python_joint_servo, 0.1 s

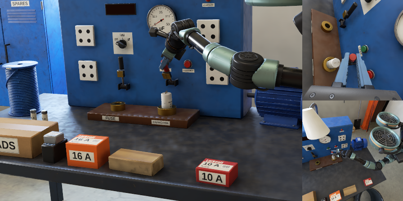R joints 31 97 75 56 86 52 -38, 327 -663 216, -6 -81 -58, -72 -37 59, 17. Torso joints 431. Camera 969 866 541, -34 -90 -27, -93 37 -5
arm.servo_j([0.543, 1.689, 1.308, 0.976, 1.498, 0.908, -0.668])
arm.gripper.move(0.017)
torso.move(0.431)

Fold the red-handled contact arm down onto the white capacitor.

arm.servo_j([0.515, 1.694, 1.337, 1.003, 1.498, 0.921, -1.065])
arm.gripper.move(0.000)
